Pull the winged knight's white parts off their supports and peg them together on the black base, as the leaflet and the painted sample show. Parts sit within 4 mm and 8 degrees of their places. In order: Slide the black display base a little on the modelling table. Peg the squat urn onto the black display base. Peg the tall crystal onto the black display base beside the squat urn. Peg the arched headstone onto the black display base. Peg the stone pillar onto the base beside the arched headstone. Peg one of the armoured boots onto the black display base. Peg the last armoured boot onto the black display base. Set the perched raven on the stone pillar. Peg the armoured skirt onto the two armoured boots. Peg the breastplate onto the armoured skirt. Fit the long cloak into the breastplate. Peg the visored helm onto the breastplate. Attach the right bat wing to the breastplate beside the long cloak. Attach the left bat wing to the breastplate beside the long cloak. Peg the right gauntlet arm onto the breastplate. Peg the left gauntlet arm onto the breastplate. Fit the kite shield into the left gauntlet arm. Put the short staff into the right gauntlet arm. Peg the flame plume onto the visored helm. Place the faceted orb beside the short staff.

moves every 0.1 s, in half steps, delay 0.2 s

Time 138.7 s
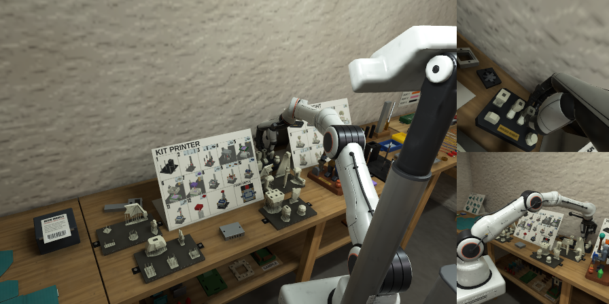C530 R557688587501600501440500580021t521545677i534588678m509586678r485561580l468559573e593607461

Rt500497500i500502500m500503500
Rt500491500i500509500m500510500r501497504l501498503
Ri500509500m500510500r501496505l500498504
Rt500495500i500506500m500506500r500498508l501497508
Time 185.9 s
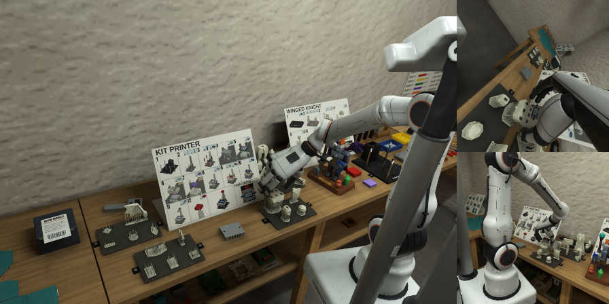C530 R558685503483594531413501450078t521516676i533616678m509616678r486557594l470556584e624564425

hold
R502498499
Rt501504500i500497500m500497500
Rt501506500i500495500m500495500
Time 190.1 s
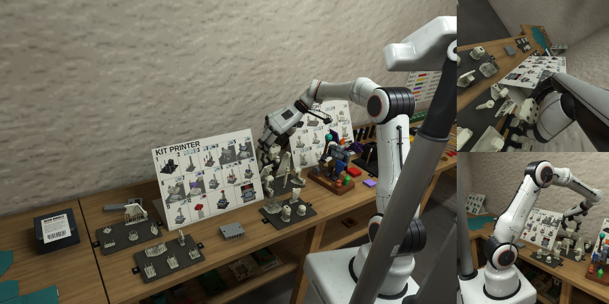C530 R557663559480594528418500442058t522527676i534607678m509605678r485561579l469559573e616581468

R481496587
R484500577503498501500
R488506553
R494510532
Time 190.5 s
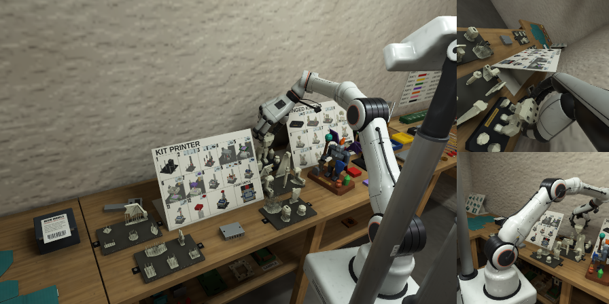C530 R552662581479594528420500440058t522527676i534607678m509605678r485561579l469559573e612599486

R496506514
hold
hold
hold
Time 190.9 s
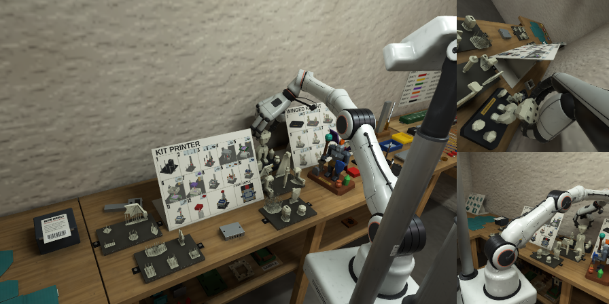C530 R551665585479594528420501440058t522527676i534607678m509605678r485561579l469559573e611605490

hold
hold
R501496497
R501494497
hold
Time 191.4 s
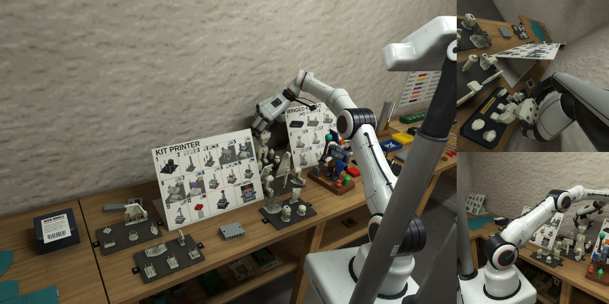C530 R551664585479593529420501440058t522527676i534607678m509605678r485561579l469559573e611604490

Rt502522496
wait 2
R501500497502498499500
R503504497
R503504497
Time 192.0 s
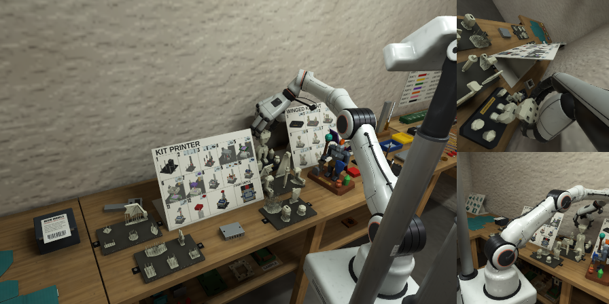C530 R551664585479593529420501440058t522527676i534607678m509605678r485561579l469559573e611604490

R502502499
R502500499
R501500497
hold
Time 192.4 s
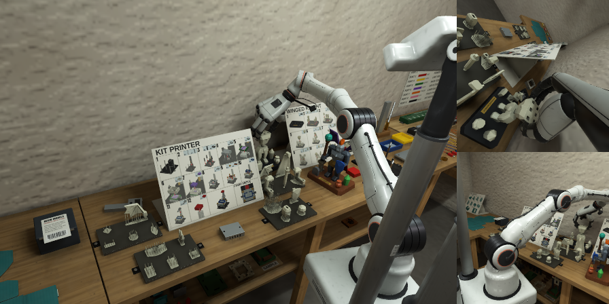C530 R551665585479593530421502439058t522527676i534607678m509605678r485561579l469559573e611604490

R501498497
R501500497
hold
R502500499
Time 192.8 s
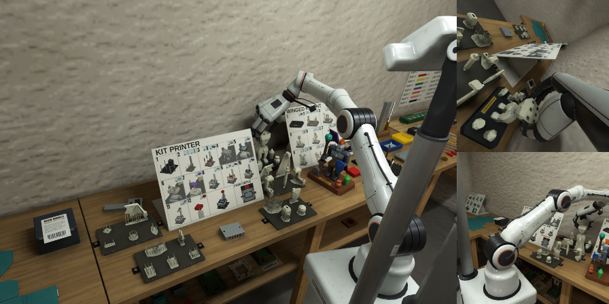C530 R551666585479593530421502439058t522527676i534607678m509605678r485561579l469559573e611604489

R502500499
R503502497
R503502497
hold
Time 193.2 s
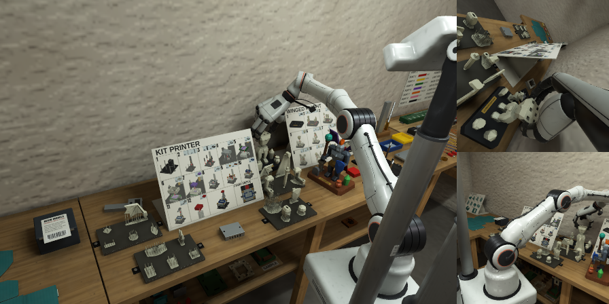C530 R551666585479593530421502439058t522527676i534607678m509605678r485561579l469559573e611604489

hold
hold
R501502497
R501506497
R501508497
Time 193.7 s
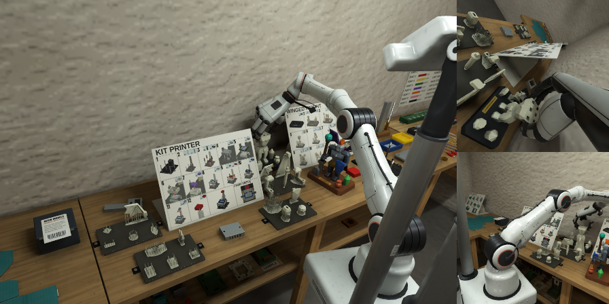C530 R552667585479593530421502439058t522527676i534607678m509605678r485561579l469559573e611604489

R501508497
R501506497
R502506499
hold
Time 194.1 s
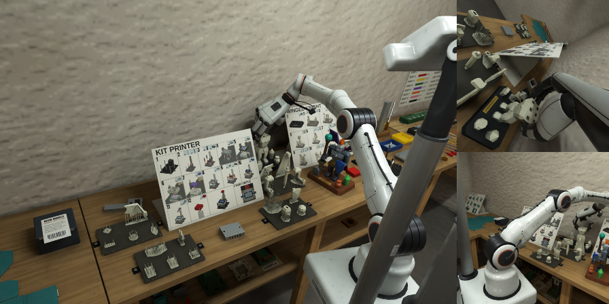C530 R551669585479593530421502439058t522527676i534607678m509605678r485561579l469559573e611604489

R503500497
hold
hold
Rt501517497i499491499m499492498
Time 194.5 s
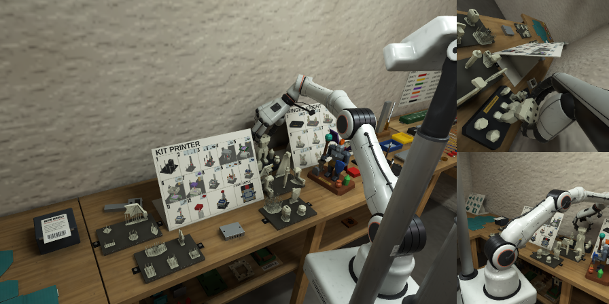C530 R552670585479593530421501439058t522527676i534607678m509605678r485561579l469559573e611604489

R502498499t500506500i500497500m500497500
Rt500499500i500501500m500501500
R501498497t500499500i500501500
Rt500499500i500502500m500502500
Rt500498500i500502500m500502500
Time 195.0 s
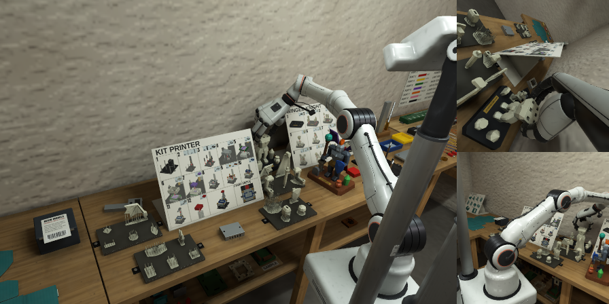C530 R552670585479593529421501439062t522525677i534609678m509607678r485561579l469559573e611604490

Rt500495500i500505500m500507500r500499502l500499502
Rt500491500i500509500m500510500l500498505
Rt500493500i500506500r500497508l500498504
Rr500498505l501498507
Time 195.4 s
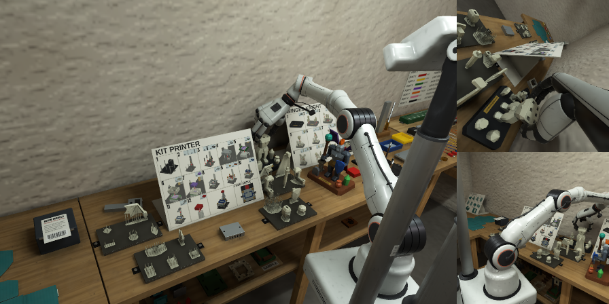C530 R552670585479593530421502439074t521519677i534614678m509614678r486560581l469558575e611604489

R502494499r501496506l501499506
R502476499r500498505l501499506
R503458497501502502500t500504500i500497500m500497500r500500506
R508450491498508501500t500510500i500492500m500491500
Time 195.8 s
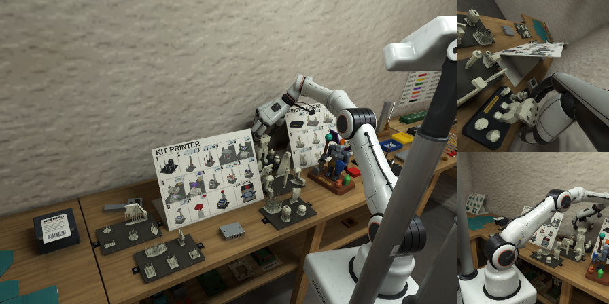C530 R552668585479593530421501439081t521515677i534617678m509617678r486556589l469556583e611604490

R512458485496516501500t500512500i500488500m500488500
R517476482494526502500t500511500i500488500m500488500
R522492478492534503500t500510500i500488500m500488500
R524498477490538501500t500509500i500488500m500488500
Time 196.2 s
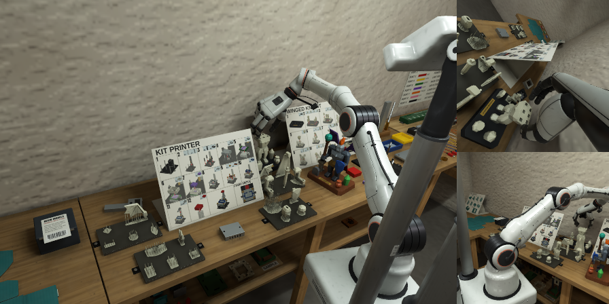C530 R553660584481594530416500446060t522526677i534607678m509607678r486557593l469555584e613596484

R523500480491536503500t500510500i500494500m500494500
R521500482492536503500t500504500i500494500m500495500
R521500482492536503500t500504500i500497500
R517500482492536501500t500502499m500498499
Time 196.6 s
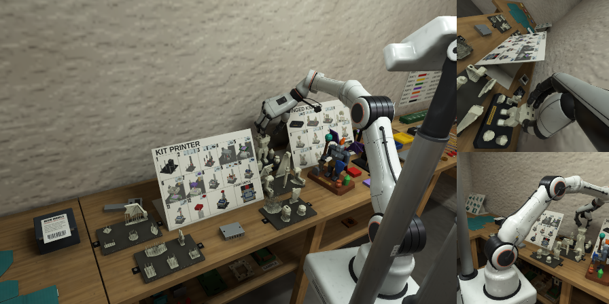C530 R559661579488596527403495475035t522538677i534594678m509594678r486557593l469555584e616585474

R517500482492536501500t500510498i499495499m500495499r500501498l501500498
R515500482492536503500t500502500i500499500m500499500r500500501l501500500
R518500483492536503500i500501500r500500501
R518502483492536501500
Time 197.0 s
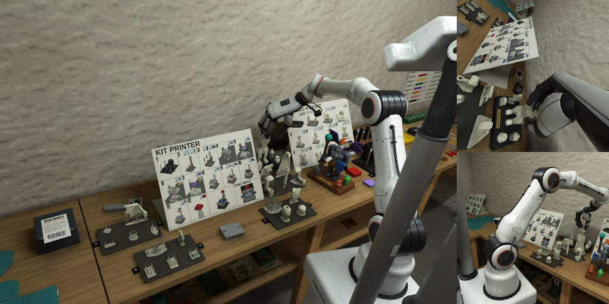C530 R562661576493597523400493500024t522544676i533589678m509590677r486557592l470555583e618579465

R518502485492536501500m500501500
R518502483492536501500
R518500483492536503500
R518500483494536502500
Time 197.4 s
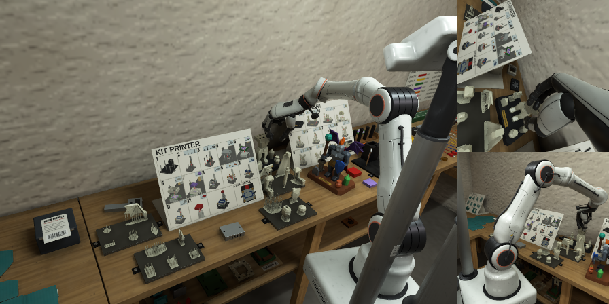C530 R566662573497598518404492528028t522542677i533592678m509591678r486557594l470555584e620574457

R518502483494536500500
R518502483492536501500
R519502483492536501500
R521502482492536501500
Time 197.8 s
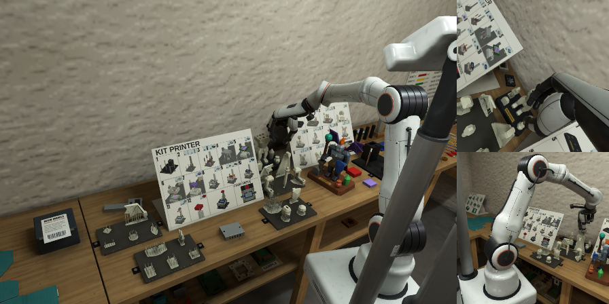C530 R570663569500599512418493556029t522542677i533592678m509591678r486557594l470555584e620570450

R521504482492536501500
R523504482492536501500
R525506479492534501500
R522510478494528500500
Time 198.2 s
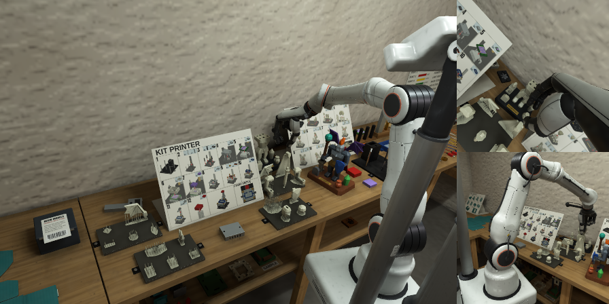C530 R574664565500600506434496575029t522542677i533592678m509591678r486557594l470555584e621568444

R519512481496520499500
R513508487497510499500
hold
R502498499
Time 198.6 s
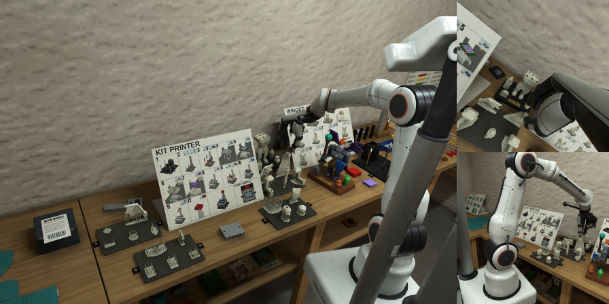C530 R578667561500600501449499586029t522542677i533592678m509591678r486557594l470555584e622567440

hold
R502500499
R501512497
R503526497
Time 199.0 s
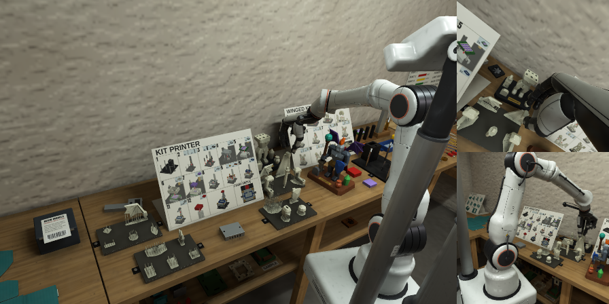C530 R578667561500600501449499586029t522542677i533592678m509591678r486557594l470555584e622567440

R501532497
R502528499
R501518497
hold
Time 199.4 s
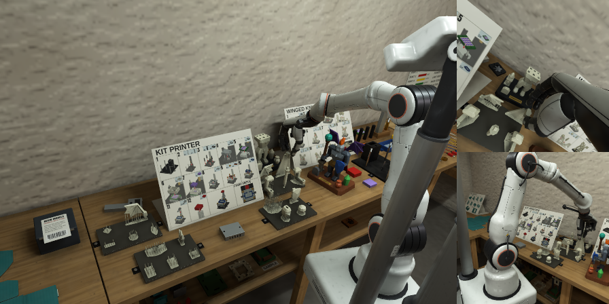C530 R579672561500600501449499586029t522542677i533592678m509591678r486557594l470555584e621568442

hold
hold
Rt500505500i500495500m500495500
hold
Rt500505500i500495500m500495500
